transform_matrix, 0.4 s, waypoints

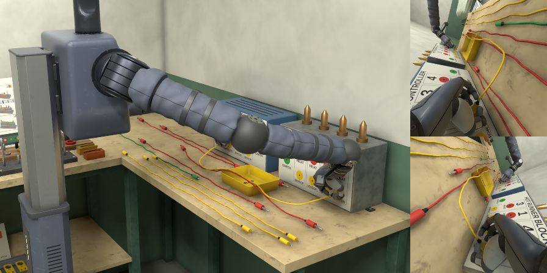R 655 -349 896, 44 4 -90, -11 99 -1, 8, tips 18 31 108, 18 63 108, 6 44 72, -10 40 64, -21 39 59. L 624 229 891, 45 -1 -89, 5 100 2, 7, tips 17 -31 107, 18 -62 108, 6 -44 70, -10 -41 62, -21 -39 56. Base. Camera -403 -1475 1542, 46 84 -29, 87 -49 0
right matrix: -0.892 -0.108 0.438 0.655 -0.100 0.994 0.041 -0.349 -0.440 -0.007 -0.898 0.896; gripper: 0.008; thumb: 0.018 0.031 0.108; index: 0.018 0.063 0.108; middle: 0.006 0.044 0.072; ring: -0.010 0.040 0.064; little: -0.021 0.039 0.059
left matrix: -0.891 0.054 0.450 0.624 0.058 0.998 -0.006 0.229 -0.450 0.021 -0.893 0.891; gripper: 0.007; thumb: 0.017 -0.031 0.107; index: 0.018 -0.062 0.108; middle: 0.006 -0.044 0.070; ring: -0.010 -0.041 0.062; little: -0.021 -0.039 0.056
base: 0.000 0.000 0.000

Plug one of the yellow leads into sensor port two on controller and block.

right matrix: -0.893 -0.109 0.437 0.655 -0.101 0.994 0.040 -0.349 -0.439 -0.008 -0.899 0.895; thumb: 0.018 0.030 0.106; middle: 0.006 0.044 0.073; ring: -0.010 0.040 0.065
left matrix: -0.894 0.053 0.445 0.624 0.057 0.998 -0.004 0.230 -0.444 0.022 -0.896 0.890; gripper: 0.008; thumb: 0.017 -0.031 0.106; index: 0.018 -0.064 0.108; middle: 0.006 -0.044 0.073; ring: -0.010 -0.041 0.065; little: -0.021 -0.039 0.063
